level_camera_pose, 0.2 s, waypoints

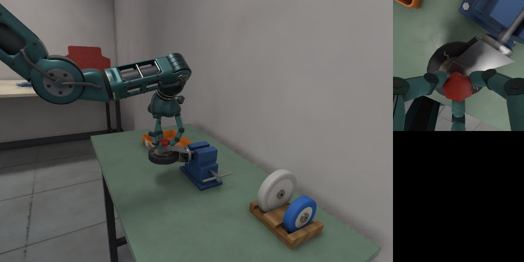R -84 297 666, 0 100 0, 51 0 -86, 33, tips 0 -26 152, 21 12 152, -21 12 151. Base. Camera 446, 2 36 93, 100 -6 0
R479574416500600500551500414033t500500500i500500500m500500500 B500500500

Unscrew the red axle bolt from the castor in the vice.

R479574416500600500573500432034t500499500i501500500m499501500
